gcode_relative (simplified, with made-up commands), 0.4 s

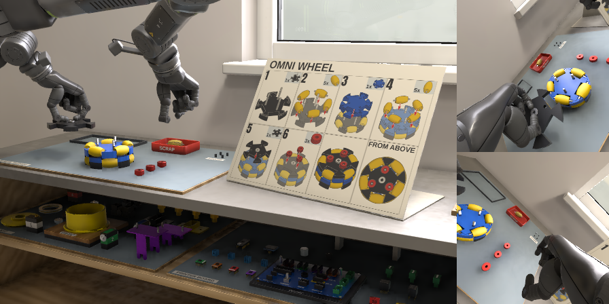R 428 -287 131, 0 0 -100, 99 15 0, 27, tips 16 18 107, 16 76 107, 6 44 74, -10 40 66, -22 39 59. L 448 33 102, 1 -2 -100, -92 39 -2, 4, tips 18 -33 107, 18 -59 108, 6 -45 63, -10 -43 56, -22 -42 51. Base. Camera -662 -1024 361, 86 47 -22, 48 -88 -1

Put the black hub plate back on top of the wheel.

T1 G91 G1 X0.2 Y-0.3 Z-0.2 A0.0 B0.0 C0.0 S26.4
T2 G91 G1 X5.5 Y-66.3 Z-4.1 A-1.1 B1.0 C-0.8 S0.0
